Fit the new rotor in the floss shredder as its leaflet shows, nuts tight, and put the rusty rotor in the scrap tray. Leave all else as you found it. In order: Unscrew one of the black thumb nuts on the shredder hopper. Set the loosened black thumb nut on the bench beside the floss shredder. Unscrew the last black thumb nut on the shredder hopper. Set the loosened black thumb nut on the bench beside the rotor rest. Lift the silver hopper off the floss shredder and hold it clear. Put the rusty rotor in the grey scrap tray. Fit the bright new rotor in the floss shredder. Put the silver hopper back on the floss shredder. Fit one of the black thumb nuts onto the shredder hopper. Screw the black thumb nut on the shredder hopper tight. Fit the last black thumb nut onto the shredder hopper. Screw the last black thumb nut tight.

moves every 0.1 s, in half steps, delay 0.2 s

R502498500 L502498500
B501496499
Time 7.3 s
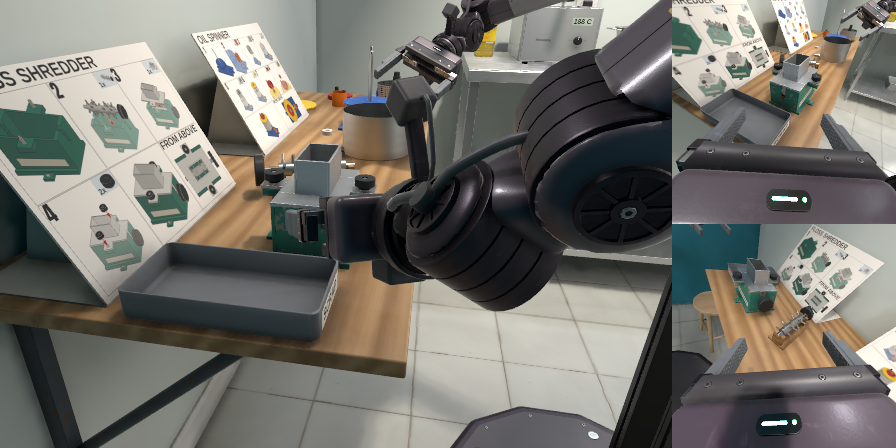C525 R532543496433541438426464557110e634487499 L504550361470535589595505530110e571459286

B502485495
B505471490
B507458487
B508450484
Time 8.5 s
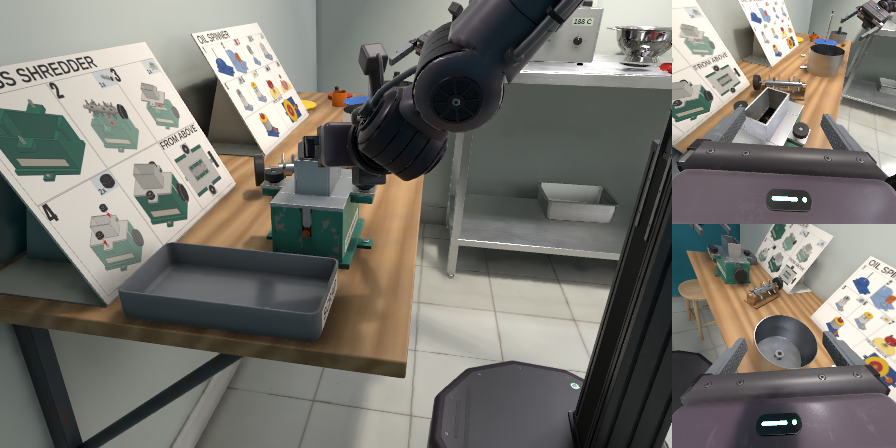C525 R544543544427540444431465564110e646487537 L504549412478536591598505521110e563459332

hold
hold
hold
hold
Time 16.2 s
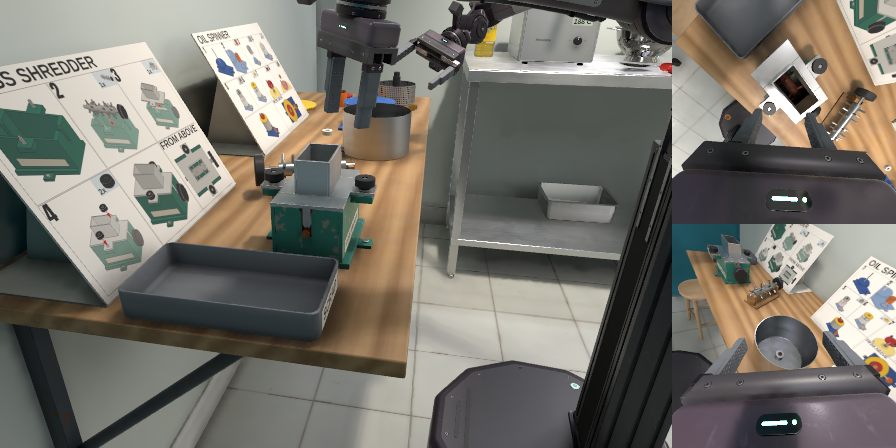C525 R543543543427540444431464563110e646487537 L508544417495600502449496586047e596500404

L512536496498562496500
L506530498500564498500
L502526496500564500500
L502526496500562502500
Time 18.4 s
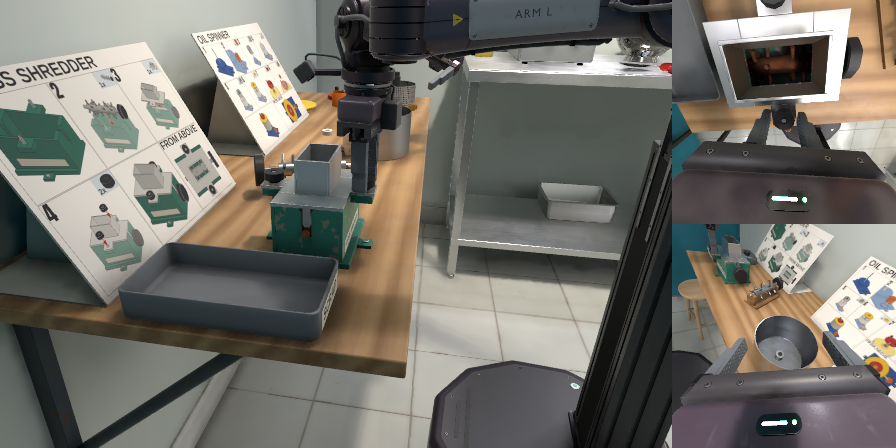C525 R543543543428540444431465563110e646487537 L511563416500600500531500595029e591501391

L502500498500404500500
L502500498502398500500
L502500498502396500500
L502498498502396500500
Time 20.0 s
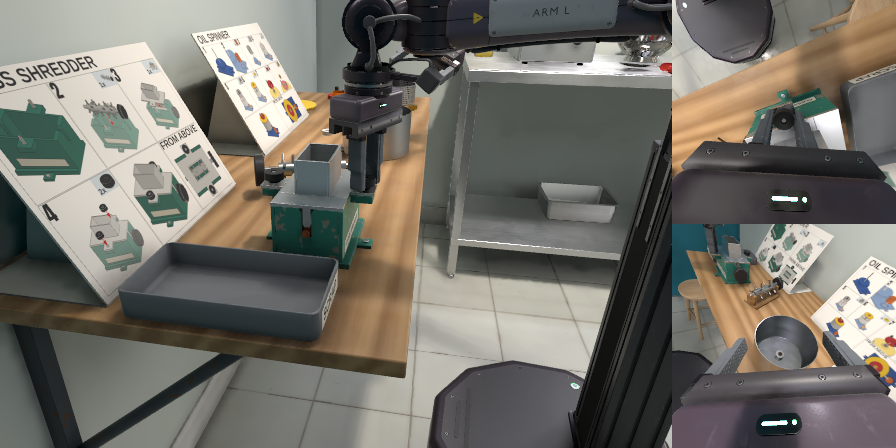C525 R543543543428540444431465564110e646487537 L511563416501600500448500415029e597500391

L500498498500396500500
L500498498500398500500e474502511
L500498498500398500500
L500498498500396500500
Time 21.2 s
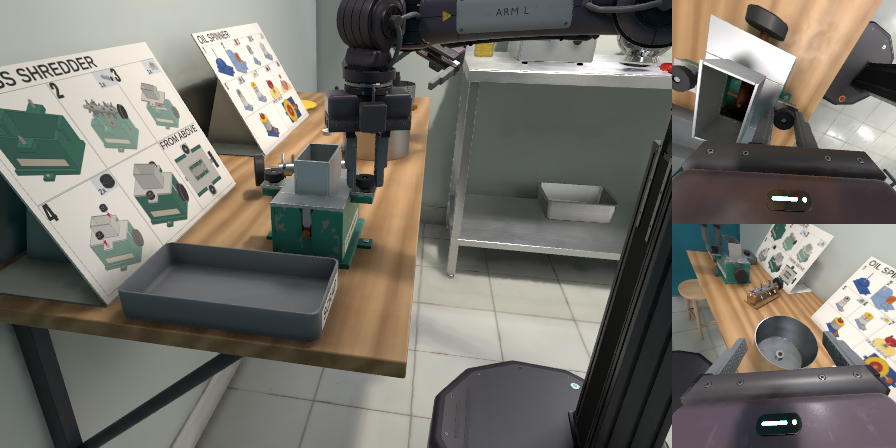C525 R543543543427540444431464563110e646486537 L511563416500600500597500524029e589501397

L502498498500396500500e498500498
L502498498500396500500e498500500
L502498498500398500500e498500500
L502498498500412500500e496502500
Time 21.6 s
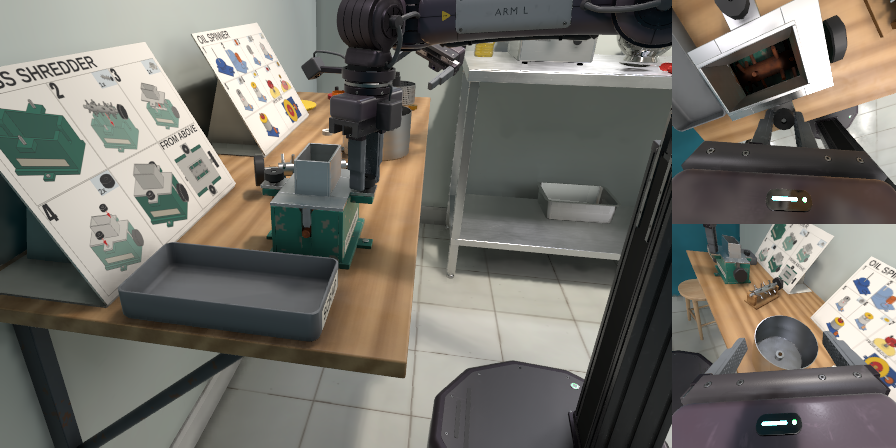C525 R543543543428540444431464563110e646486537 L511563416500600500552500586029e589501397

L502498498500430500500e496502500
L502498498500460500500
L502498498500486500500
hold
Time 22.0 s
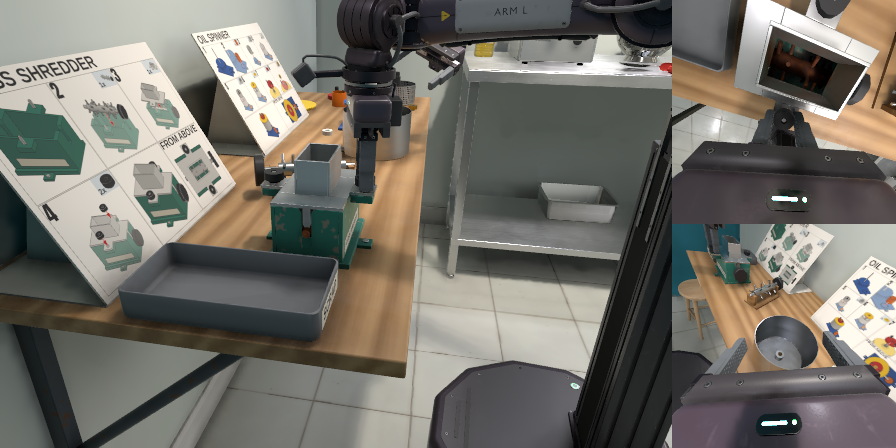C525 R543543543428541444431465563110e646486537 L511563416500600500485500599029e589501397

hold
L502498498500500500512
hold
hold
hold
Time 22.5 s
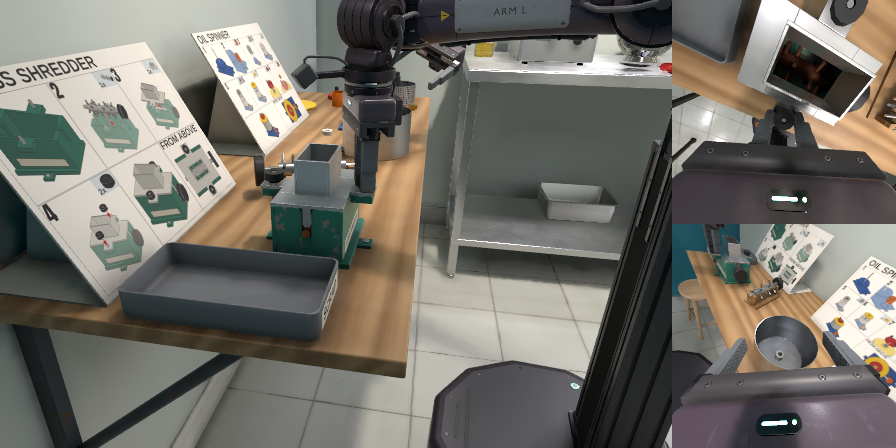C525 R543543543428541444431464563110e646486537 L511563416500600500482500598029e589501397

L500500498500516500500
L500500498500542500500
L502500496500570500500
L502500496502590500500
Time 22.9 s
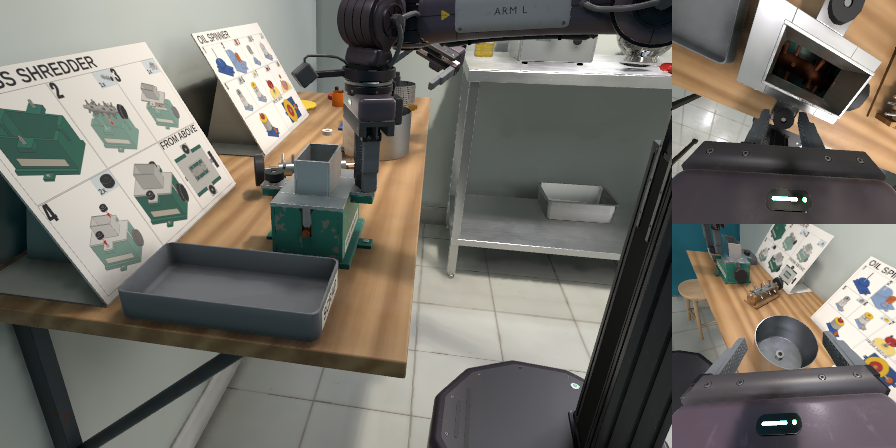C525 R543543543428540444431465563110e646486537 L511563416500600500491500600041e589501396

L502500498502600500500
L502498498500602500500
L502498498500602502500
L502500498502602500500
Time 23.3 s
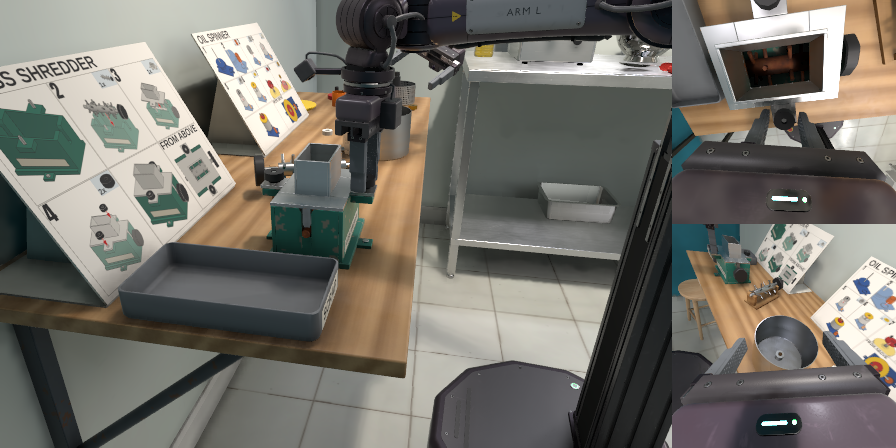C525 R543543543427540444431464563110e646486537 L511563416500600500556500583041e593501393

L502500498500602500500
L500498498500604500500
L502500498502602500500
L502500498502602500500
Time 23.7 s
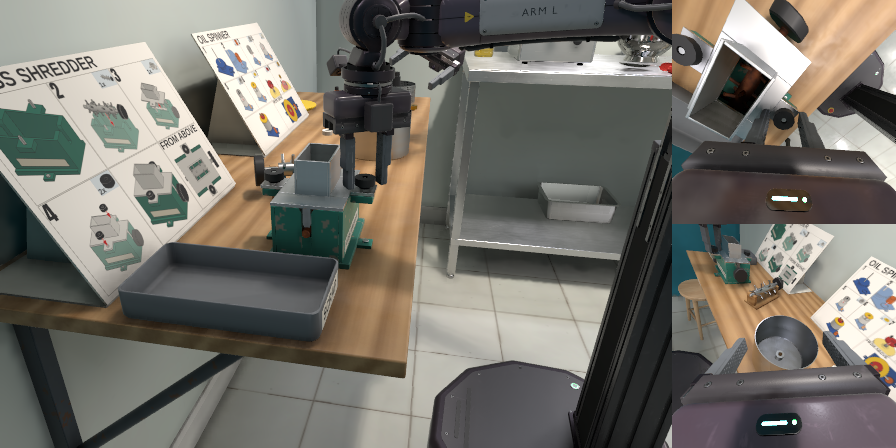C525 R543543543428540444431465563110e646486537 L511563416500600500598500519041e596500391

L502498498500602500500
L500498498500602500500
L500500496500604500500
L502500498502604500500
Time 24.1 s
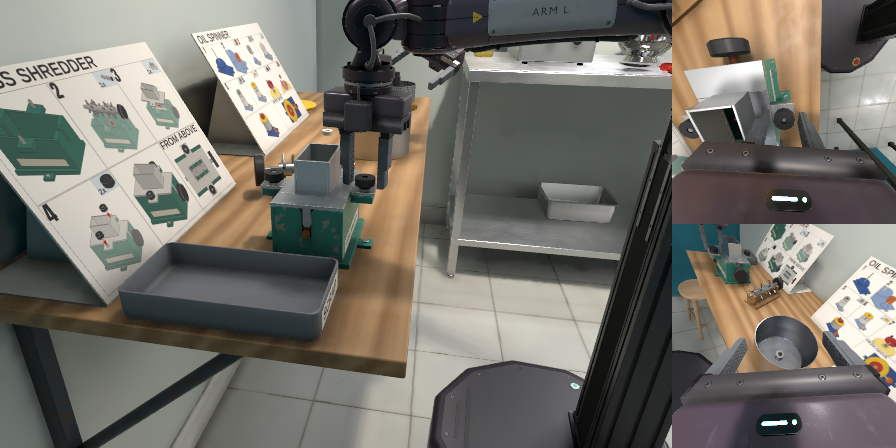C525 R543543543427540444431464563110e646486537 L511563416500600499583499444041e597500391

L502500498502602500500
L502500498500602500500
L502500498500602500500
L500498498500602500500
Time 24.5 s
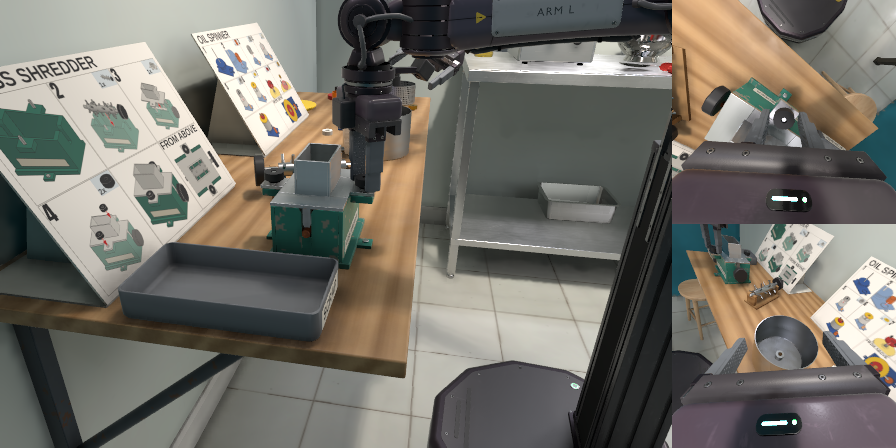C525 R543543543428540444431464563110e646486537 L511563416500600500519500402041e598500391

L500498498500604500500
L500500496500604500500
L502500498500602500500e476504505
L502498498500602500500
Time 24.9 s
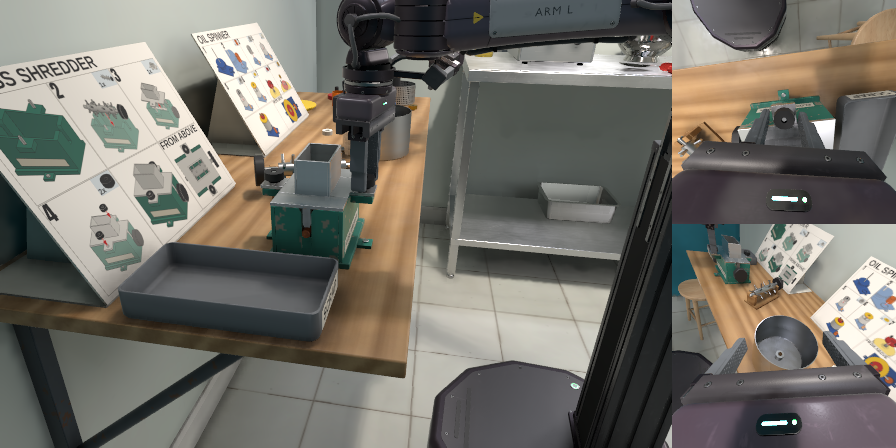C525 R543543543428540444431464563110e646486537 L511563416500600499443499418041e596500391

L502498498500602500500
L502500498500602498500
L500500498500602498500
L500500498500602500500
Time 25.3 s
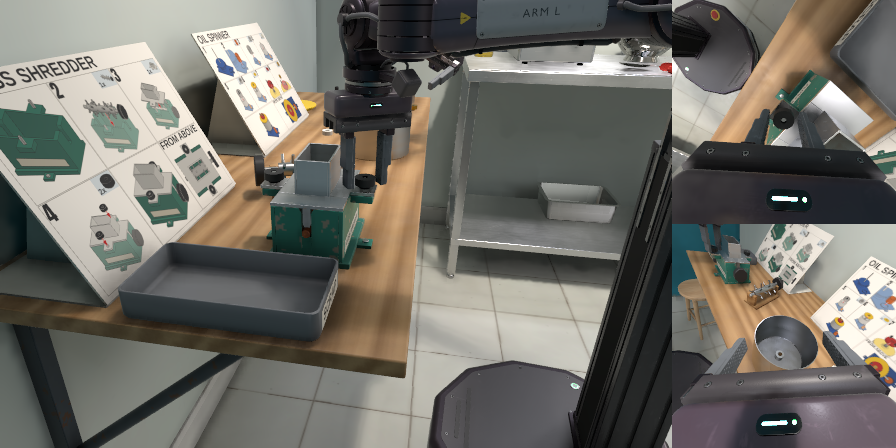C525 R543543543428541444431464563110e646487537 L511563416499600499404499472041e592501391

L502500498500604500500e490498496
L502498498500604500500e502498504
L504498498502602500500e500500504
L502500498500602500500e498500502
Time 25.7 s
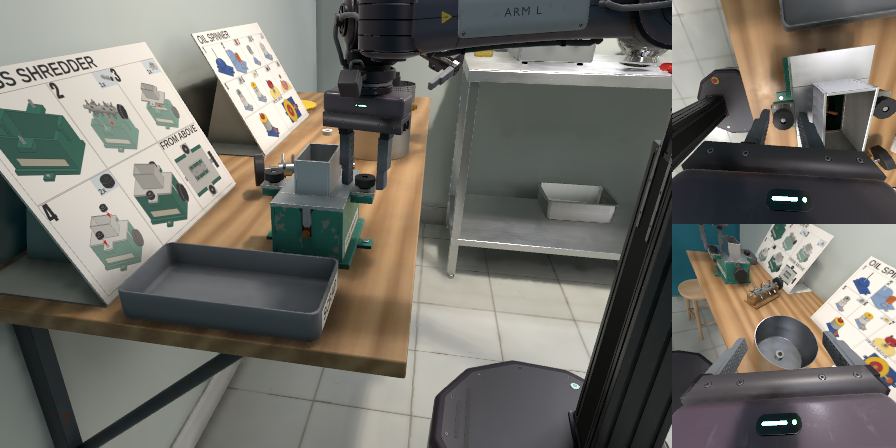C525 R543543543428541444431465563110e646487537 L511563416500600500418500557041e588501391

L500500498500604500500e500500502
L502500498500604500500e498498502
L502498498500604500500e496498500
L502498498500604500500e498500502
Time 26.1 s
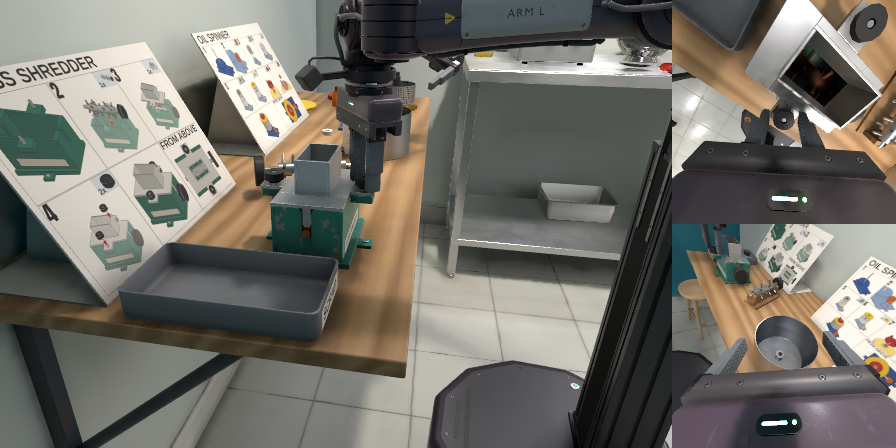C525 R543543543427540444431465564110e646487537 L511563416500600500482500598041e588501391

L502500498500594500500e500500502
L502500498500580500500
L500498498500556500500e492500498
L500498496500526500500
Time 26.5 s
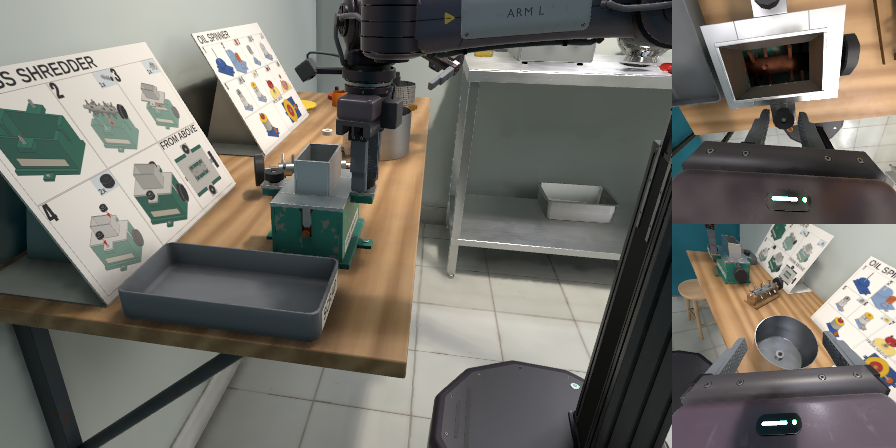C525 R543543543427540444431464563110e646487537 L512563416500600500552500585041e587501391

L502500498
hold
hold
L502498498500498500477
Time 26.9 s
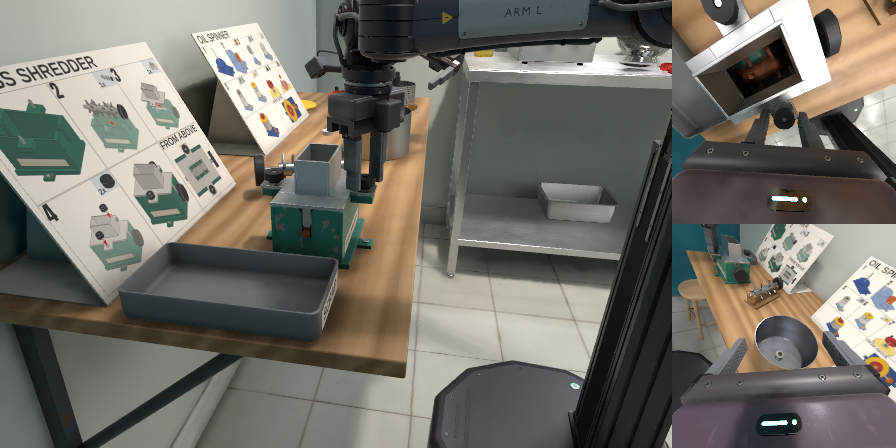C525 R543543543428541444431465563110e646486537 L511563416500600500567500574041e587501391

hold
hold
hold
hold
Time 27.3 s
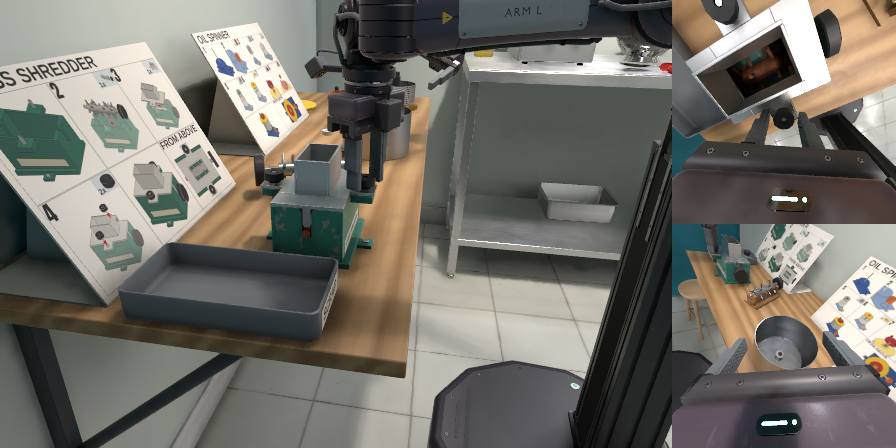C525 R543543543428540444431464563110e646486537 L511563416500600500566500575041e587501392

hold
hold
L500500498
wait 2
L500500498502486500500
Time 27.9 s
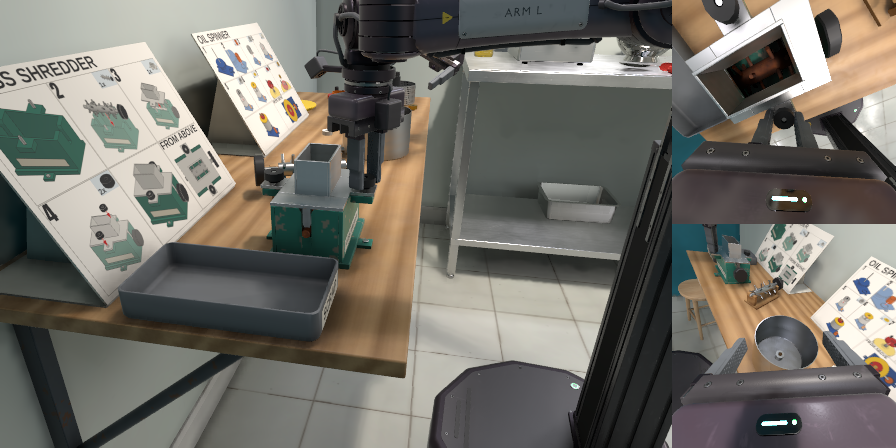C525 R543543543427540444431464563110e646486537 L511563416500600500566500575029e587501392

L500500498502458500500
L500500498502430500500
L500500498502410502500
L500500498500400502500
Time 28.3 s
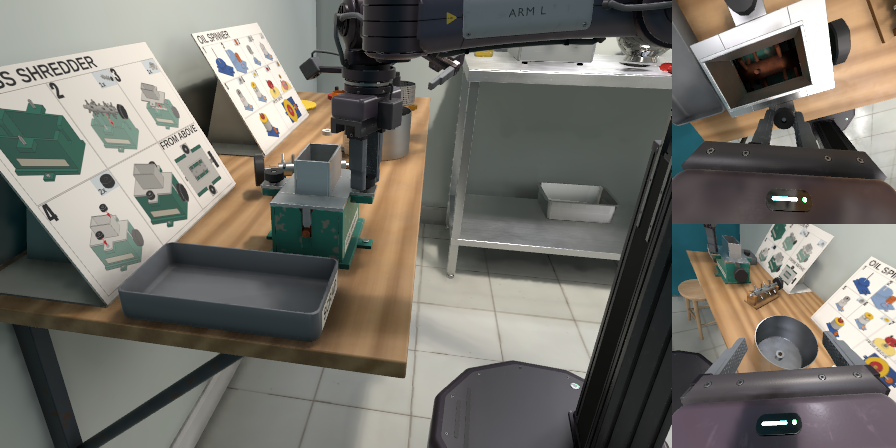C525 R543543543427540444431464563110e646486537 L511563416500600500549500587029e588501392

L500500498500398500500
L500500498500398500500
L500500498500396500500
L500500498500396500500
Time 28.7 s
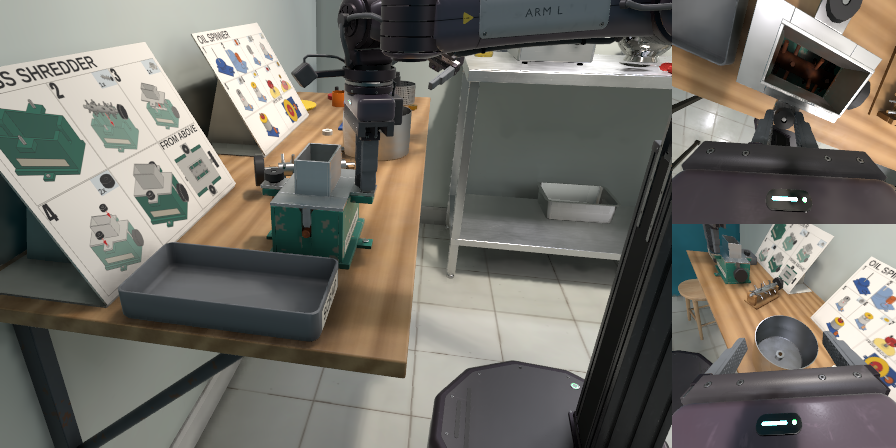C525 R543543543427540444431464563110e646486537 L511563416500600500467500594029e594501392

L500500498500398502500
L500500498500398502500
L500500498500396500500
L500500498500398500500
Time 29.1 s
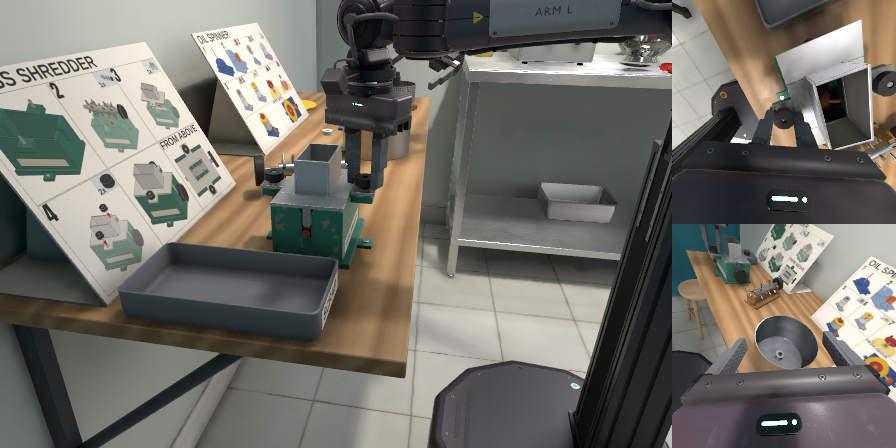C525 R543543543427540444431464563110e646486537 L511563416500600500410500543029e597500391

L500500498500398502500
L500500498500398502500
L500500498500396502500
L500500498500396502500
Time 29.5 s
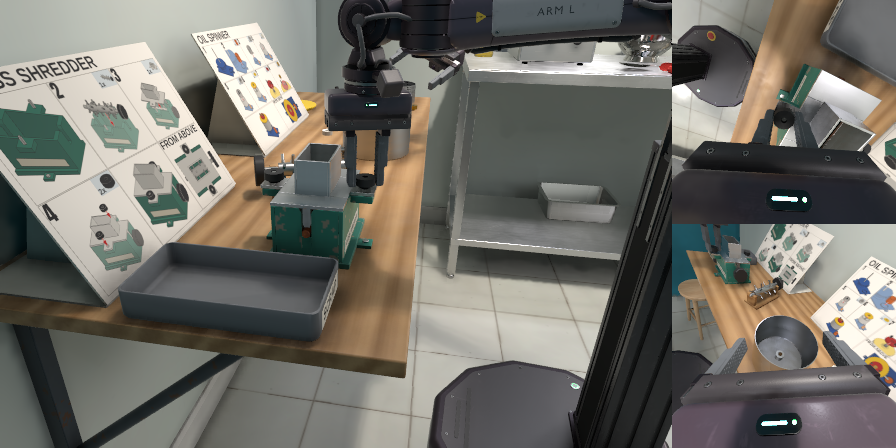C525 R543543543427540444431464563110e646486537 L511563416500600500403500476029e598500391

L502502498500398502500
L502502498500398502500
L502502498500396500500
L502502498500398500500
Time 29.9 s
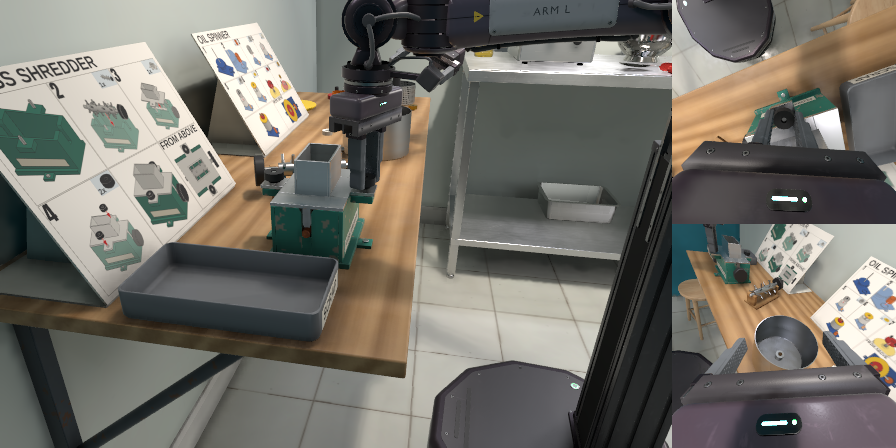C525 R543543543427540444431464563110e646486537 L511562416500600500457500410029e597500391

L502502498500398500500
L502502498500396500500
L502502498500398500500e474504511
L502502498500398500500
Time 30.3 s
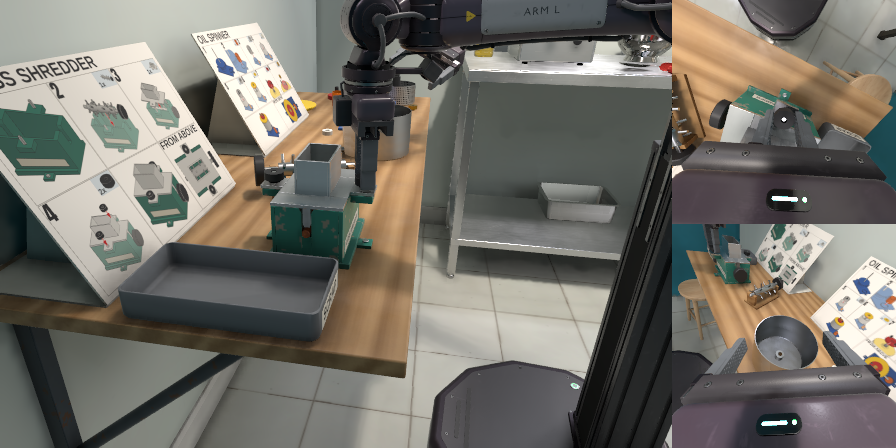C525 R543543543427540444431464563110e646486537 L511562416500600500534500406029e595500392

L502502498500396500500
L502502498500396500500
L502502498500398500500e482500516
L502502498500398500500e492498510
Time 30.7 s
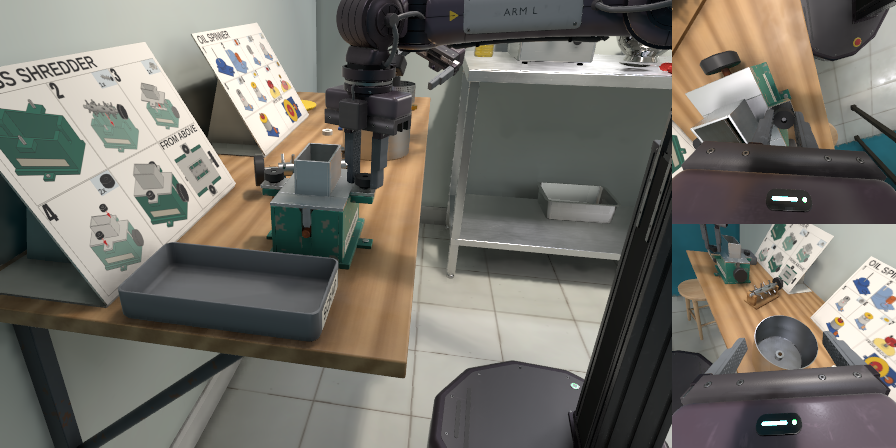C525 R543543543427540444431464563110e646487537 L511562416500600500586500449029e591501394

L502502498500396500500e498498508
L502502498500396500500e500500506
L500502498500398500500e498500504
L500502498500398500500e500500504
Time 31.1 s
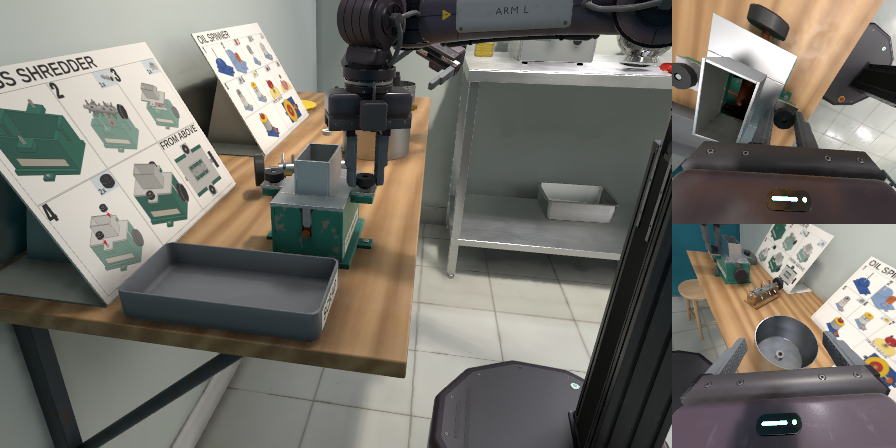C525 R543543543428540444431465563110e646486537 L511562416500600500597500525029e589501396

L500502498500396500500e502500504
L500502498500396500500e500500504
L500502498500398500500e500502506
L500502498500406500500e500502504
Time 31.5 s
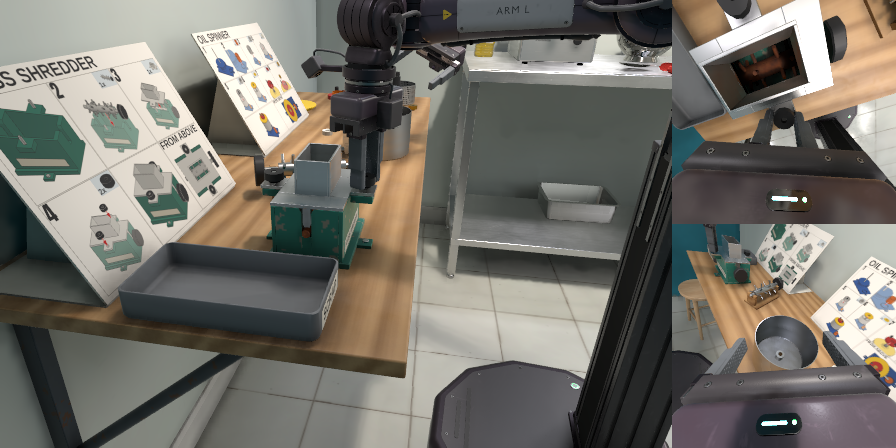C525 R543543543427540444431464563110e646486537 L511562416500600500542500591029e589501396

L500502498500420500500
L500502498500444500500e496500510
hold
L500502498500496500500
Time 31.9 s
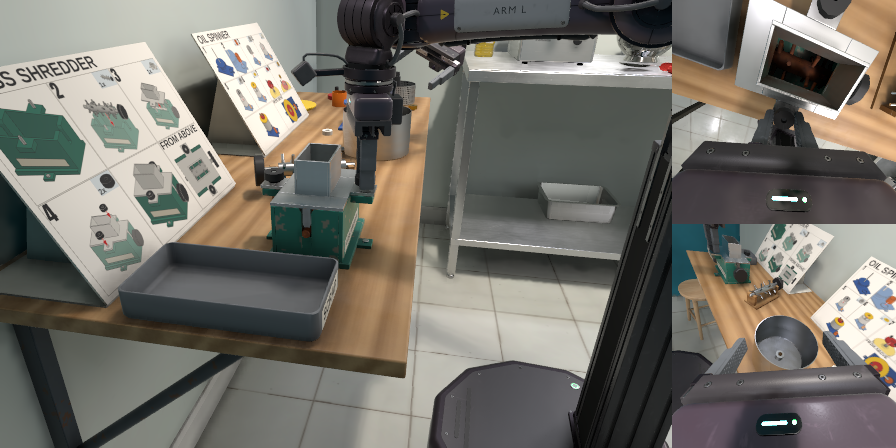C525 R543543543427540444431464563110e646486537 L511562416500600500484500599029e588501397

hold
hold
R500496498 L500500498500500500500
hold
hold
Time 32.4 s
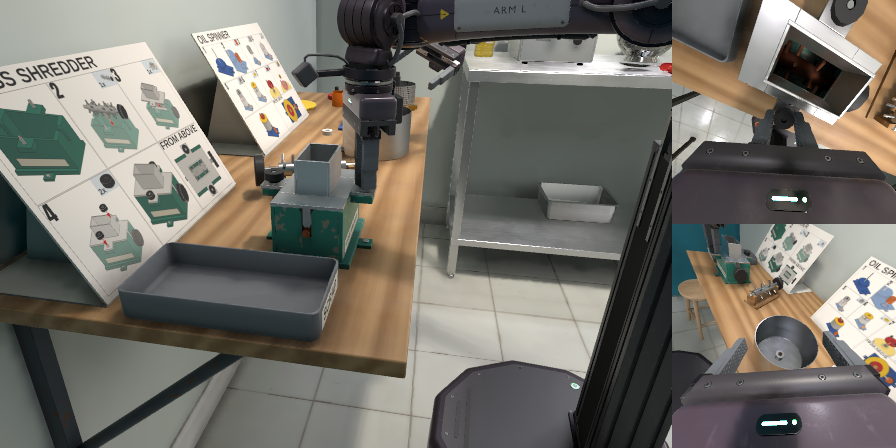C525 R543542543427540444431464564110e646486537 L511562416500600500481500598029e588501397

hold
L502500498500500500500
R502498498
hold
hold
L502500498500500500511
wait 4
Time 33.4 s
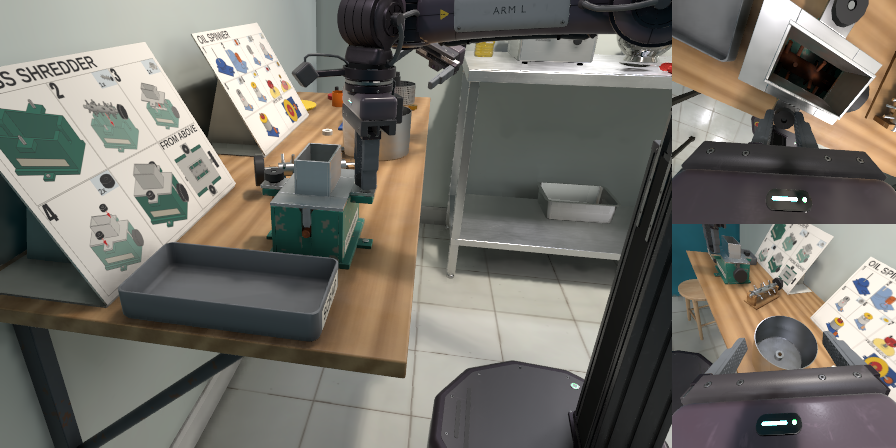C525 R543542543427540444431464563110e646486537 L511562416500600500480500598029e588501397

hold
L500498498500508500500
L500498498500536500500
L500500498502564500500
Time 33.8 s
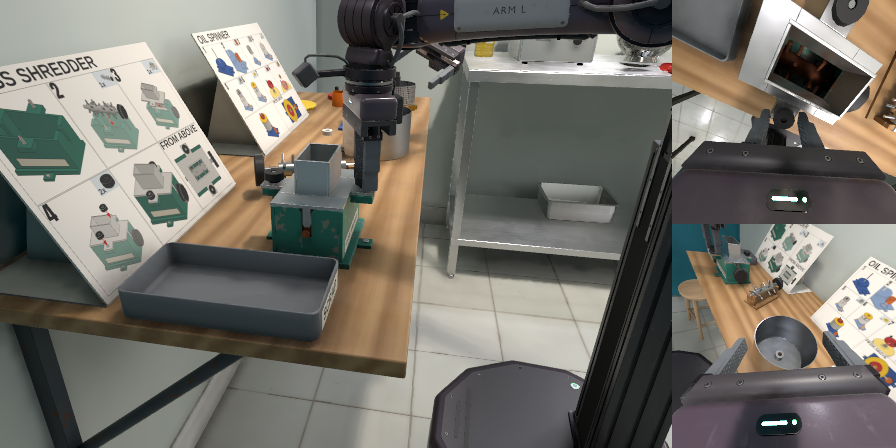C525 R543542543428540444431464563110e646486537 L512562416500600500481500598040e588501396

L500502498502586500500
L502500498500600502500
L502500496500604502500
L502500496500606500500
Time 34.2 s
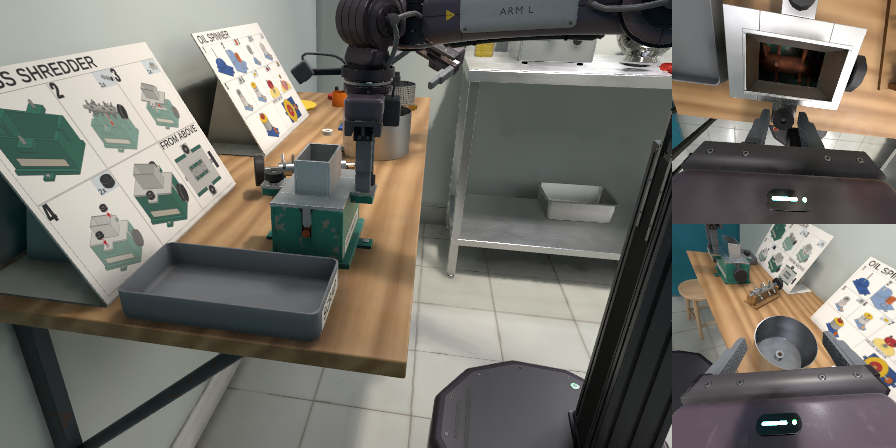C525 R543542543428540444431464563110e646486537 L511563416500600500533500594040e592501394

L502500498500606500500
L502500498502606500500
L500498498502606500500
L502498498500606500500
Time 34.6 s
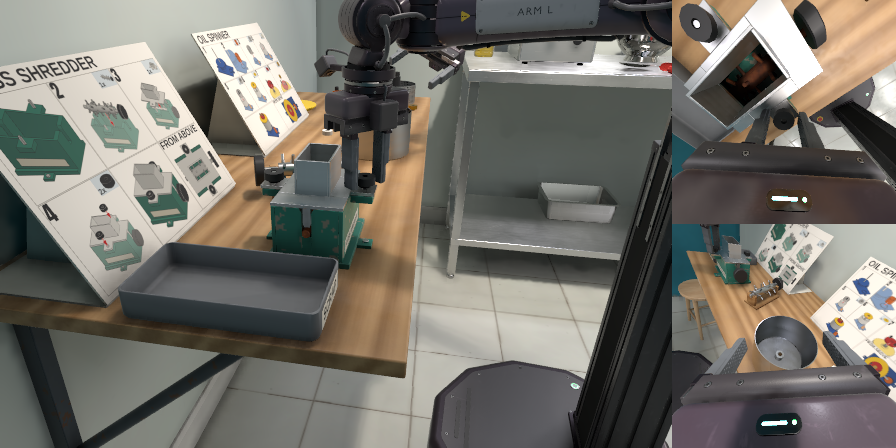C525 R543542543427540444431464563110e646486537 L511563416500600500591500541040e595500392

L502500498500606500500
L500500498502606500500
L500500498502606500500
L502500498500606500500
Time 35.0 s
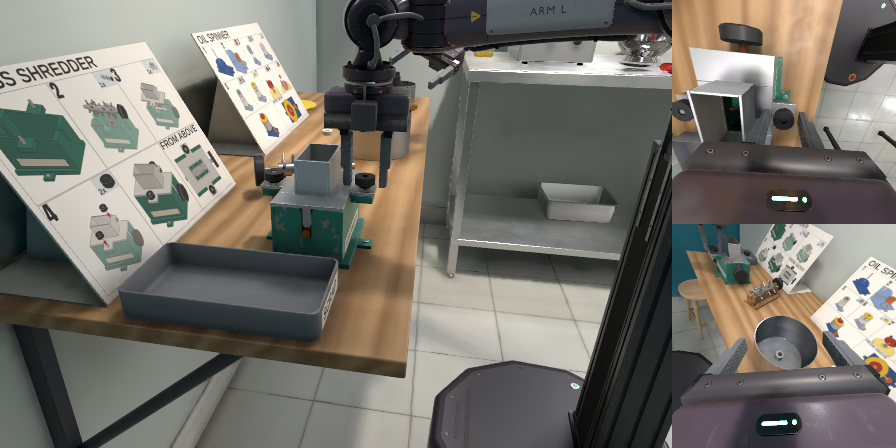C525 R543542543427540444431464563110e646486537 L511563416500600500593499462040e597500391

L502500498500606500500
L502500498500606500500
L502500498500606500500
L500500498500606500500
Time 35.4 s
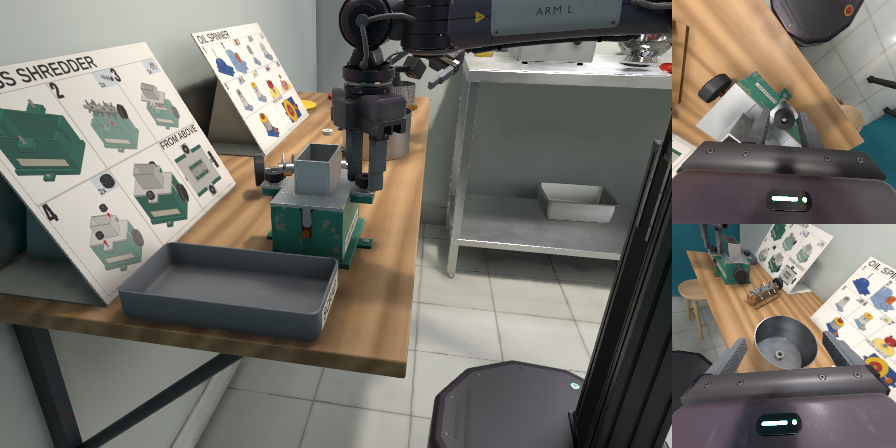C525 R543542543428540444431464563110e646486537 L511563416500600500536499407040e598500391

L500500498500606500500
L502498498500606500500
L502498498500606500500
L500500498500606498500e474502507
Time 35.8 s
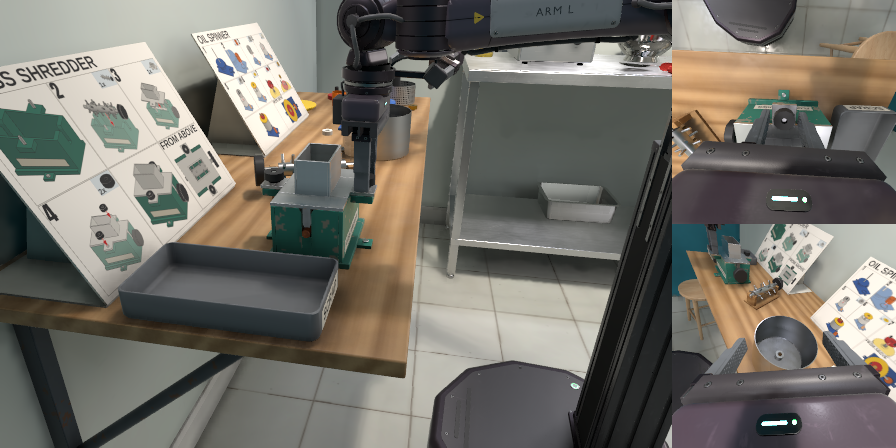C525 R543542543428540444431464563110e646486537 L511563416500600499467499406040e597500391

L500500498500606498500
L500500498502606500500
L502500496502606500500
L502498498500606500500
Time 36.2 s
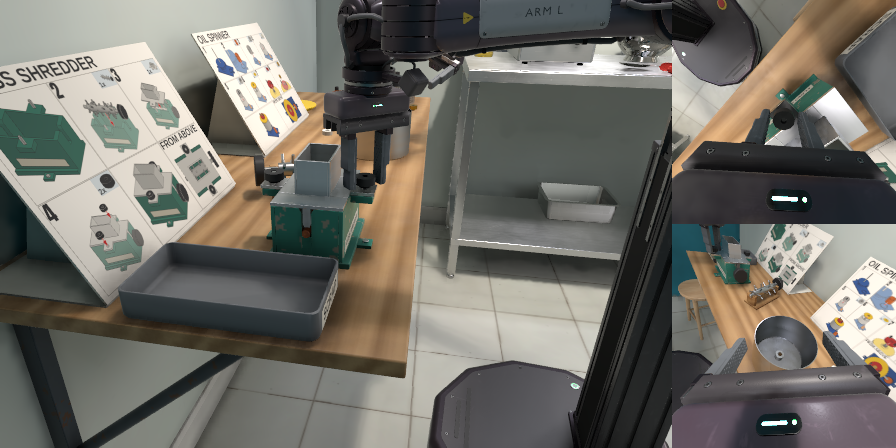C525 R543542543427540444431464563110e646486537 L511563416500600499409500459040e593501391

L502498498500606500500
L502500498500606500500e486500498
L502500498500606500500e500500502
L502500498500608500500e502500504
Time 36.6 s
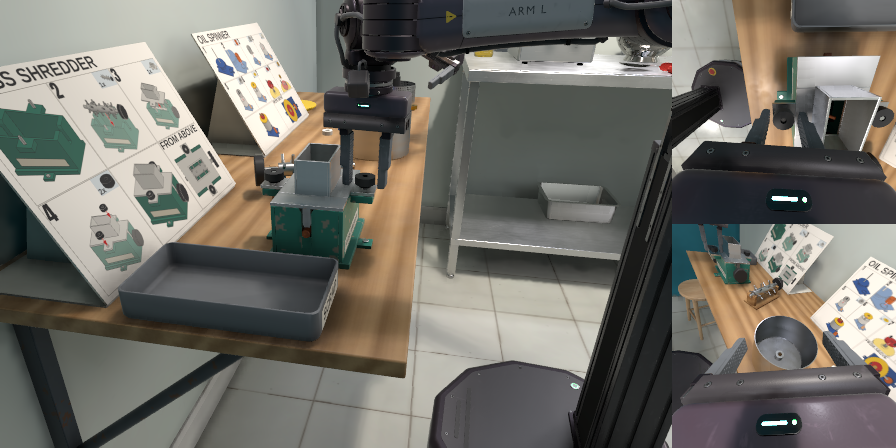C525 R543542543427540444431464563110e646486537 L511563416499600500408499538040e587501390

L502500498500606500500e496500502
L502500498500606500500e496500500
L502500498500608500500e498500502
L502500498500604500500e500500502
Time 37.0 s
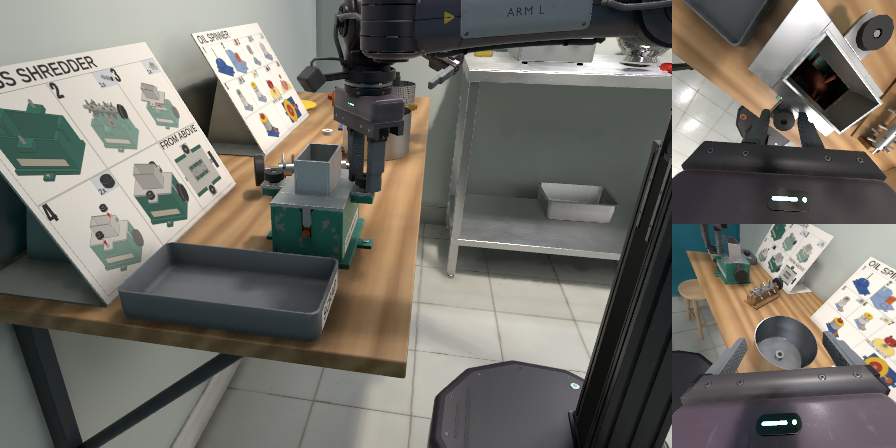C525 R543542543427540444431464563110e646486537 L511563416500600500464500593040e587501391

L502498498500590500500e498500502
L502498498500570500500e496498500
L500500498500538500500
L500500498500512500500
